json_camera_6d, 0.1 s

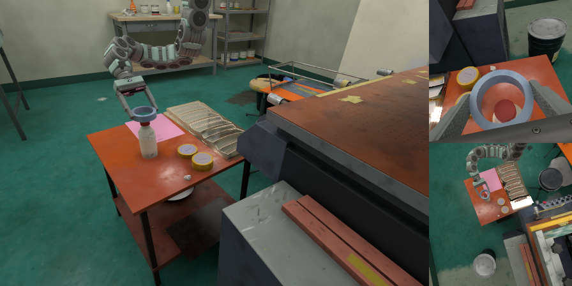R -277 -123 902, 49 86 -12, -75 35 -57, 93. Base. Camera 1187, 3 -84 -55
{"arm": {"position": [-0.277, -0.123, 0.902], "rotation": [0.449, -0.369, -0.814, -0.745, 0.347, -0.569], "gripper": 0.093}, "base": [0.000, 0.000, 0.000]}

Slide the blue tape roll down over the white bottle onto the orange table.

{"arm": {"position": [-0.284, -0.123, 0.908], "rotation": [0.449, -0.369, -0.814, -0.746, 0.348, -0.569], "gripper": 0.089}, "base": [0.000, 0.000, 0.000]}
